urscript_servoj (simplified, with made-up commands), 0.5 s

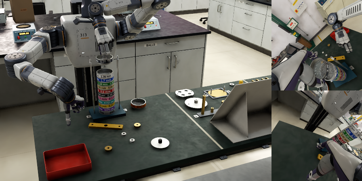R joints 83 33 -88 68 120 -104 -115, 533 -189 90, -2 1 -100, -89 45 2, 96, tips 15 -8 124, 23 102 126, 7 102 125, -10 40 66, -21 39 60. L joints 131 18 -95 120 92 -89 99, 407 -1 309, 0 9 -100, -100 -2 0, 73, tips 15 -4 125, 24 -92 126, 6 -92 125, -11 -43 56, -22 -42 51. Torso joints 598. Base. Camera 1772 -300 800, -85 29 -43, 32 95 -1
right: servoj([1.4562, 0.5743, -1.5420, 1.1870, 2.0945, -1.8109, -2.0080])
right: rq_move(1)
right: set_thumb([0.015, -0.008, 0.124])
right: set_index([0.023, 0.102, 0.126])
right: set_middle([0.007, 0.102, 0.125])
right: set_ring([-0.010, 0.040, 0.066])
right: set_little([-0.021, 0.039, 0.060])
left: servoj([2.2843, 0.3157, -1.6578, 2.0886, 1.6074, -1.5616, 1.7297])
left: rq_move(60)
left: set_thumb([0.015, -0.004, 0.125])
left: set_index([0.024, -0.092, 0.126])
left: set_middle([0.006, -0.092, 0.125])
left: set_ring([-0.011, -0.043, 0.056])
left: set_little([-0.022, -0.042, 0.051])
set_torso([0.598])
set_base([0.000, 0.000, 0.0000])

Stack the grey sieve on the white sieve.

right: servoj([1.4568, 0.5746, -1.5423, 1.1875, 2.0940, -1.8104, -2.0071])
right: rq_move(70)
right: set_thumb([0.015, -0.011, 0.123])
right: set_index([0.015, 0.106, 0.124])
right: set_middle([0.006, 0.043, 0.078])
left: rq_move(100)
left: set_thumb([0.015, -0.025, 0.124])
left: set_index([0.023, -0.083, 0.127])
left: set_middle([0.006, -0.080, 0.124])
left: set_little([-0.021, -0.041, 0.051])
set_base([0.000, 0.000, 0.0001])
